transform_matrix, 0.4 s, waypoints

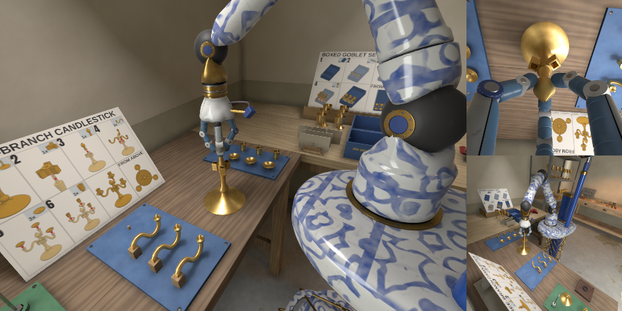R 455 76 987, 1 -1 -100, 26 97 -1, 21, tips 0 -18 147, 16 9 146, -16 10 146. Base. Camera 65 452 1274, 58 -64 -50, -76 -65 -5
matrix: -0.966 0.260 0.005 0.455 0.260 0.966 -0.007 0.076 -0.007 -0.005 -1.000 0.987; gripper: 0.021; thumb: 0.000 -0.018 0.147; index: 0.016 0.009 0.146; middle: -0.016 0.010 0.146
base: 0.000 0.000 0.000

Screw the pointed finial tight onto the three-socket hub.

matrix: -0.418 0.908 0.008 0.455 0.908 0.418 -0.007 0.076 -0.009 0.004 -1.000 0.989; gripper: 0.006; thumb: 0.000 -0.005 0.141; index: 0.001 0.001 0.138; middle: -0.002 0.000 0.138
